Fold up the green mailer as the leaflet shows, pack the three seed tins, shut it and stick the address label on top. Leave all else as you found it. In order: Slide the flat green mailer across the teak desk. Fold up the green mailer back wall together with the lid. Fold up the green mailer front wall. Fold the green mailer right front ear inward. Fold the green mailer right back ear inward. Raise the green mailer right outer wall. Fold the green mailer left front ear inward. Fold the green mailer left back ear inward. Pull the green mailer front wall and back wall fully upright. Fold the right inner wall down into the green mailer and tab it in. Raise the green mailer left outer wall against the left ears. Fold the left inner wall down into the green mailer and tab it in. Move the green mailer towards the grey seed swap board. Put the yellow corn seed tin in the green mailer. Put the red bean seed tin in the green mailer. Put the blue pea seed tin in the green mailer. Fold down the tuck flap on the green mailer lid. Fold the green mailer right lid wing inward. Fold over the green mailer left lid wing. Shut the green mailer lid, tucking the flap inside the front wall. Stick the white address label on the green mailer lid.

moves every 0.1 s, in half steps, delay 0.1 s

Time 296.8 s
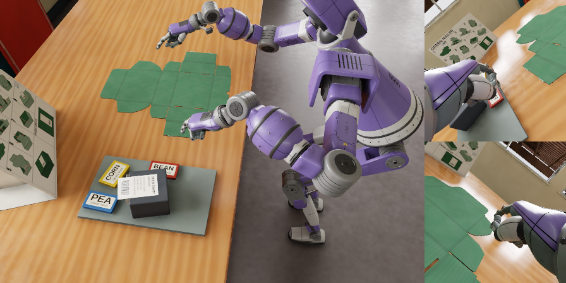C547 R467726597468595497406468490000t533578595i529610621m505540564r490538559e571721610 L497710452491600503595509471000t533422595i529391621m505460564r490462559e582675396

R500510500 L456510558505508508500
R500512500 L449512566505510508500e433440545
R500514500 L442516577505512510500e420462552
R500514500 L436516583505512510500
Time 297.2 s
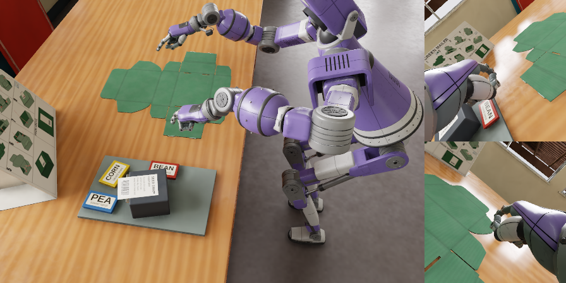C547 R467728597468595497406468490000t533578595i529610621m505540564r490538559e571722610 L488712464488599505593513467000t533422595i529391621m505460564r490462559e571649405

R500516500 L435516587505512510500
R500516502 L437516585505512512500
R500516500 L437516585505512512500
R500514500 L435518585505512510500
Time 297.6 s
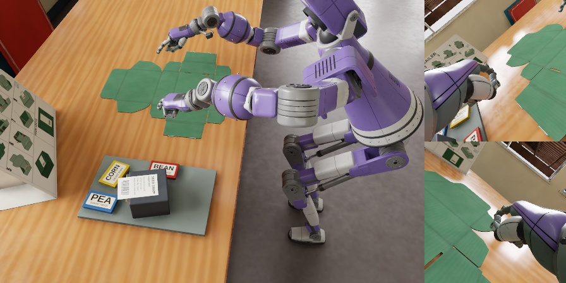C547 R467732597468595497406468490000t533578595i529610621m505540564r490538559e573724610 L473716485481598510588521458000t533422595i529391621m505460564r490462559e550645423

R500514500 L435520585505512510500
R500514500 L440530579505510510500
R500516500 L444546573505510510500
R500516500 L462568549505506508500
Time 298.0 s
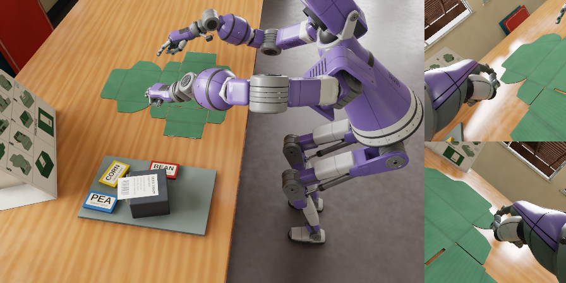C547 R467734597468595497406468490000t533578595i529610621m505540564r490538559e573725609 L461721501477596513584527452000t533422595i529391621m505460564r490462559e539650434

R500514500 L482590524
R500508498 L494570504
L498528500
hold
